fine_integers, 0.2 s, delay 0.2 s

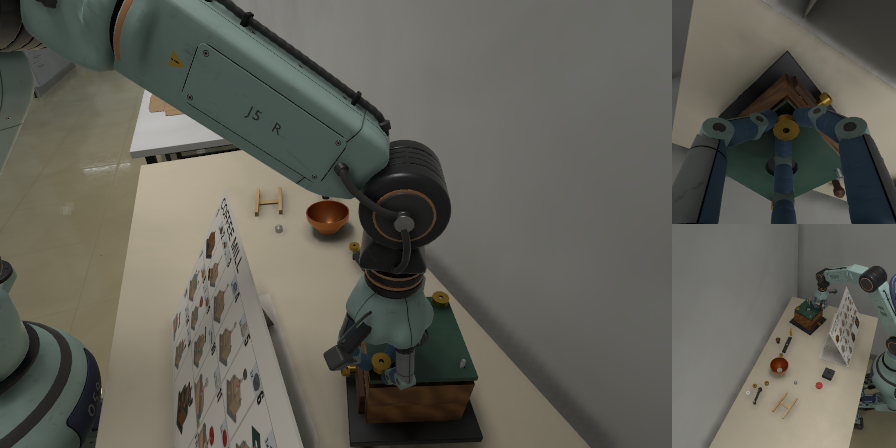R 465 -239 903, 0 0 -100, 3 100 0, 19, tips 0 -16 146, 17 9 146, -15 8 146. Base. Camera 316 -457 1303, 30 76 -57, 93 -37 -1
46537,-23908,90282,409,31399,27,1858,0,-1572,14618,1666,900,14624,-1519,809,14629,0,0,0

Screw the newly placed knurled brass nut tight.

46358,-23713,90377,14056,28073,5,361,0,-505,14091,297,151,13903,-90,150,13881,9,1,2
